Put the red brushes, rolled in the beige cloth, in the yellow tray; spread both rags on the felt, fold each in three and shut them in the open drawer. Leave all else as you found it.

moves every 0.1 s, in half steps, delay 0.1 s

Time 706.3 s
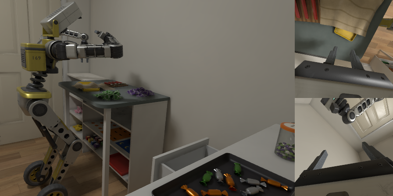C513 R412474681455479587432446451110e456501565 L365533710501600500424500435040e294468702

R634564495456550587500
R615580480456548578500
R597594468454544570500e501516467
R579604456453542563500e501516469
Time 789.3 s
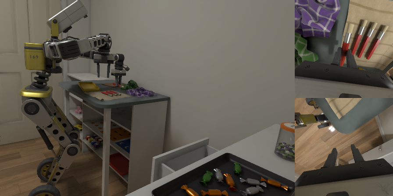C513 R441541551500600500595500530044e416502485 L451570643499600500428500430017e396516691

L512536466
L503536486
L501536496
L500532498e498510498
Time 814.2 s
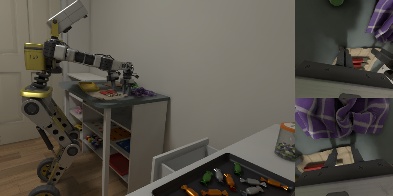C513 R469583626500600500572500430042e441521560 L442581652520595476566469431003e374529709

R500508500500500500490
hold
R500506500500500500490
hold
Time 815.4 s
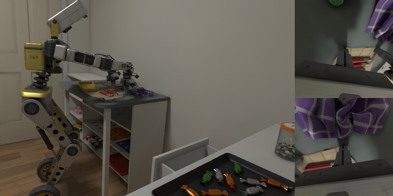C513 R470583626500600500572500430002e441521560 L442581652520595476566469431003e374529709

hold
hold
R495492495509500504500 L496490499508498502500
R492478488521502507500 L493478496516498501500
R493468484527504508500 L491472494520498500500
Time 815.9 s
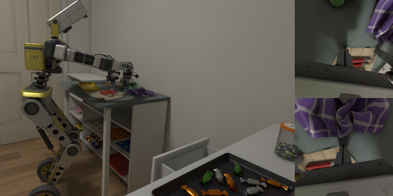C513 R469581626499600505572504430002e442521558 L442579652519596479566472431003e374529709

R491464486525504506500 L491474494518500500500
R487468487516502500500 L488474491515500497500
R483472484511500496500 L485474486510500494500
R483474484508500493500 L483474484508500492500
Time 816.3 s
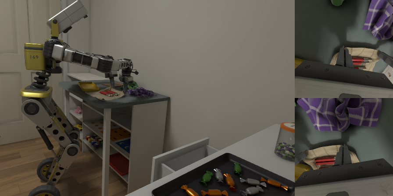C513 R466574623497598520570516430002e443521545 L440574650521597491566479428003e378525707

R485474484506500491500 L485474486506500491500e504482501
R485474486506500491500 L485474484506500491500
R483474484508500493500 L483474484508500492500
R483480484508500492500 L482480482508500492500
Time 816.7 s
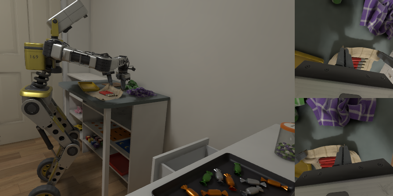C513 R463569619503597525571516431002e443520537 L436568647528596496565478427003e379522708

R482486482508500492500 L482486482508500492500
R480490481508500492500 L482490482508500492500
R480490481508500492500 L482490482508500492500
R480490481508500492500 L480490481508500490500
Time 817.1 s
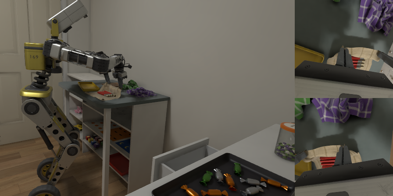C513 R459565615510595531572515432002e442519528 L432565643534594502564479426003e381521706

R481490484506500491500 L481490484506500491500
R488494489 L488494489503500495500
hold
R502500500500500500500
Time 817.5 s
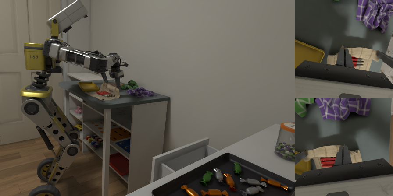C513 R456564612514593534573514433002e440519522 L429563640539592506563478425003e383521705

hold
R500500500
R498498498 L498498498
R493490492505500495500 L492490492505500495500
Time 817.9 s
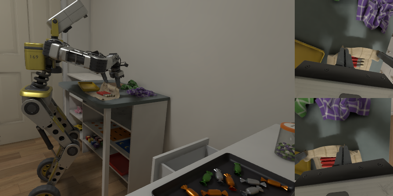C513 R456564612514593535573514433002e440519522 L429563640539592506563478425003e383521705

R489480485508500490500e491486465 L487482487508502492500
R483474482511500488500e488486461 L483478484508502490500
R483474482510500490500e486496462 L481478484509500488500
R478486479511500488500e482500461 L476488480511500488500
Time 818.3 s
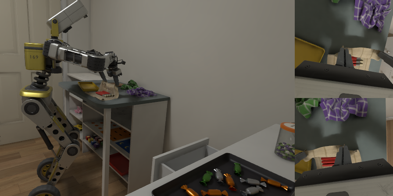C513 R453559609521589540574513433002e438517516 L426559638544589510561478423003e386520702

R473498474511500486500e477504454 L473498476511500486500e532482468
R470502471511500486500 L472500471511500486500e539472462
R472504471511500486500 L470502471511500486500e542472450
R471512473508500490500 L469512473510500490500e540474449
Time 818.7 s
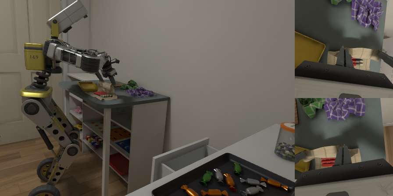C513 R448559604529583547575511434002e434518507 L420558632553583517558479422003e393516696

R471520475508500492500 L471520475508500492500e535478450
R471524475506500493500 L473522474506500493500e532486446
R473524474506500493500 L473524474506500493500e532486446
R478528477 L476528478e525490450
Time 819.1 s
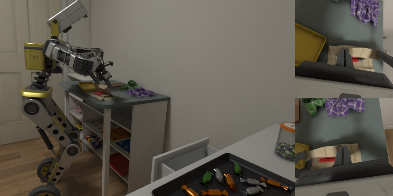C513 R442563598535578552575510435002e428520499 L414562626559578522557479420003e401512685

R481532484 L479532483e516502463
R483532486 L483532486
R485532486 L485532486
R488534489 L488534489
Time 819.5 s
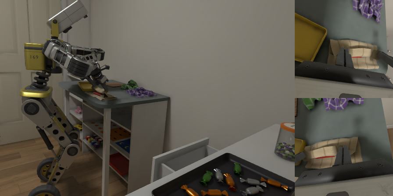C513 R438568595536577552575510435002e423523494 L410568623560577523557480420003e405512676

R493532494 L493532492
R497520497 L497520497
hold
hold
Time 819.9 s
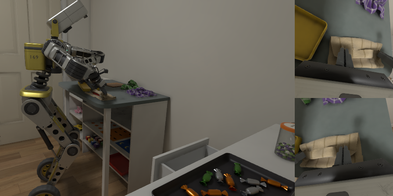C513 R436574593536577552575510435002e421525493 L409574621560577523557480420003e405517673

hold
hold
R502482500 L502482502
R506466499 L503466505
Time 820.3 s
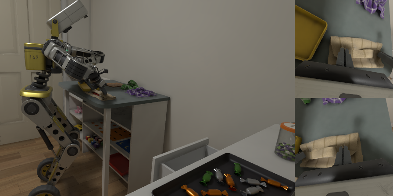C513 R436574593536577552575510435002e421525493 L409574621559577523557480420003e405517673

R506458499 L503458507e500470510
R508458502500498500500 L503458507e503454507
R508460502 L503460505e504442501
R508464502 L503464505e500440500
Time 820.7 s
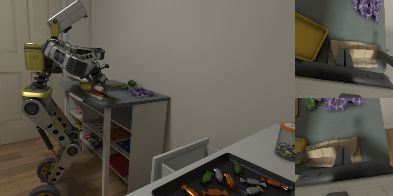C513 R438565593535577553576510435002e422521492 L409565623559577523557480420003e405510675

R506476501 L501476504e499462504
Le499488504
hold
hold
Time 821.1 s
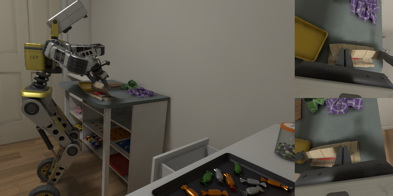C513 R438561594535577553576510436002e422519492 L409561623560577522557479420003e405502675

L498500500
hold
R508494508495502505500 L508494508495500505500
R522488521487502513500 L524488522489500514500
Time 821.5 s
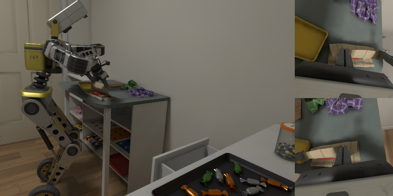C513 R439561594534578553576510435002e422519492 L409561623559577522557479420003e405503675

R534482532482500518500 L536482532483498521500
R535480536481500520500 L540480533481498522500
R537488537481500520500 L542488534481500522500
R540502542481500520500 L544504540483500521500
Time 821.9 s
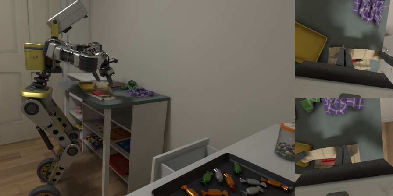C513 R445557600524588542574512433002e432517504 L417557630547587513561478424003e396500692

R546512543481500522500 L546514543483500521500e445508562
R548516543483500523500e532492577 L548516543481500520500
R548524541484502519500 L546522543483500521500
R546538541484502517500 L544538542484500519500
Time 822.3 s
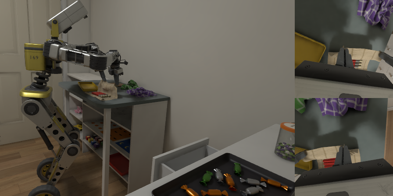C513 R455560610508595529572515432002e440516520 L427560639533594500564478427003e385502705

R542550540486500517500 L542550540484502519500
R545550539486500517500 L542550540486500517500
R538548533489502514500 L535548534489500514500
R529550525492502510500 L527548526492500510500
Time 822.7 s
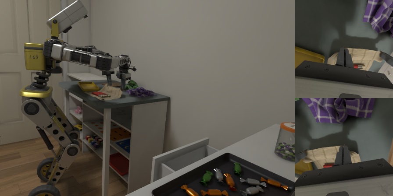C513 R464570618495598518570516430002e443518538 L436570647520597490567479429003e380508709

R525550518492500507500 L522548521494500507500
R523548517495500505500 L521548517494500507500
R515536514497500503500 L515536514
L507516506498500502500
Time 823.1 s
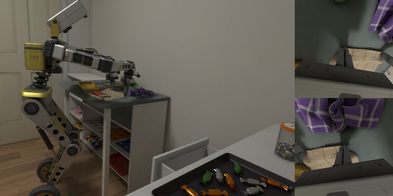C513 R469580622490599514568517429002e443522549 L441580652514598485568479430003e380514708

R502502500
hold
hold
R500500500
R500500500500500502524 L500500500500500500524
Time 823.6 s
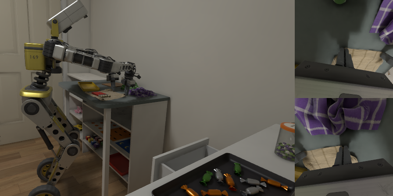C513 R469581623490599513569517429002e442523551 L441581652513598484568479430003e380515708

hold
hold
L500500500
R500496498498500498500 L498496500502500500500
R499478496495500497500 L496478499505500503500
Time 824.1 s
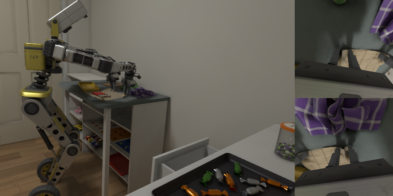C513 R469581623489599513568517429026e442523552 L441581652513598484568479430027e380515708

R499460494493500494504 L495458497508502508504
R497450493491500494500 L493450496512502509500
R495452487491500494504e506466493 L487452493512500509507e519464490
R482456471493500494500e506470471 L473458484508500508500e512466492
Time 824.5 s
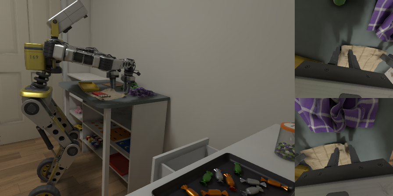C513 R469574621493599508569511428030e443519551 L440574652509599490569486429027e383511707

R472462453495500497503e505478448 L460462475507500506511
R469466446497500497500 L455466470505500505500
R469466446495500497503 L454466467505500505503
R467464446495500497500 L454466467505500505500
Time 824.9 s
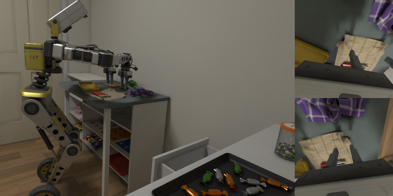C513 R464566613496600504569506428037e444514542 L432566647504600495569493428038e385505706

R467464446495500497504 L454464467505500505504
R467466446 L454464469505500505500
R472468453496500499500 L459468473505500505500
R482480471496500499500 L475482482
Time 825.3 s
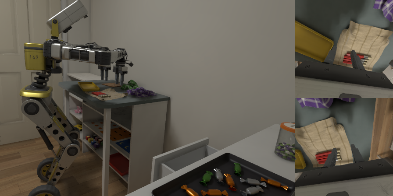C513 R457558602499600501569502428044e443510531 L423558640501600499569498428045e386501704

R494494490
hold
hold
R499502477500502500497 L491506474500500500512
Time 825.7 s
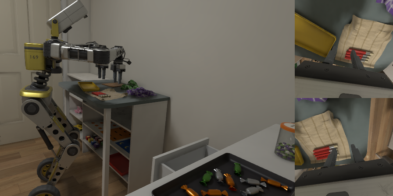C513 R455555598500600500569500428044e443509527 L419556638500600500569500428045e387499702

R497502456500502500496 L485512449500502500524
R498500444 L481516436e535498461
R498500446 L481516438500502500512
R497500448500502500500 L481516438
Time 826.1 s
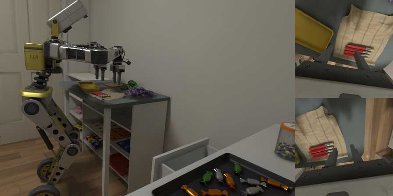C513 R455556590500600500569500427040e441509520 L417558629500600500569500427069e392500697

R497502450 L481518438
R495504458500500500497 L489526440
R490506469500500500497 L498536442
R487508475 L502542443
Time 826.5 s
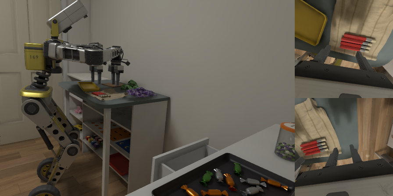C513 R454556580500600500568500427037e437510511 L413562616500600500568500427081e400501687

R485508474e484494470 L502542443
R486508472 L502542443
R487506475 L503540447
R493506484 L501526467
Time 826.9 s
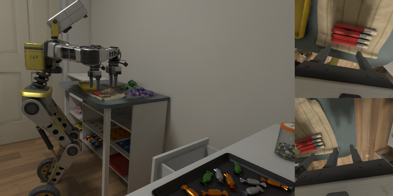C513 R451557575500600500568500427037e433509505 L414570606500600500568501427081e406507675

R497502495
hold
hold
L502512500
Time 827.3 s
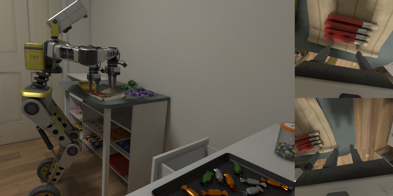C513 R450558572500600500568500427037e432510503 L414574600500600500568500427081e407509671

L502524500
L500530500498502500500
L500526500
L503516503
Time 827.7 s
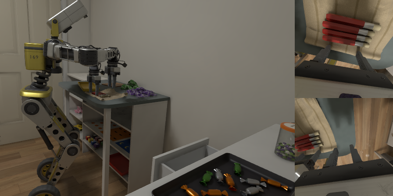C513 R450558572500600500568500427037e432510503 L414578600500600500568500427081e407511671

L507506506
L507502506
L505500505
L507500506
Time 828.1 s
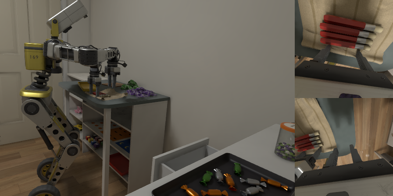C513 R450558572500600500568500427037e432510503 L415581601500600499568499426081e406513672

L507500508
L507500508
L505500505
L507498504
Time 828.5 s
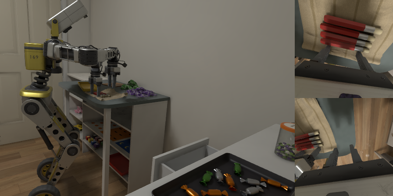C513 R450558572500600500568500427037e432510503 L416581602500600499568500426081e406513673

L507498506e500492502
L507500508
L507502506
L507502506
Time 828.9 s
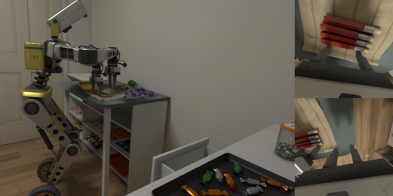C513 R450558572500600500568500427037e432509503 L418580603500600499568500426081e406512674

L507500506
L505498505
L505498505
L507500506
